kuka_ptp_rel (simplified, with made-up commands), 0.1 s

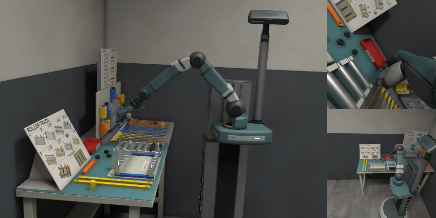R joints 103 35 96 8 -18, -78 -630 136, -20 -5 -98, 2 -100 4, 13, tips 16 28 124, 15 66 126, 7 44 75. Torso joints 645. Base. Camera 1882 -541 628, -98 7 -19, 7 100 4

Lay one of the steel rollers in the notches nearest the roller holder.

PTP_REL {A1 -0.12, A2 1.01, A3 -1.50, A4 1.27, A5 3.28}
GRIP(12.6)
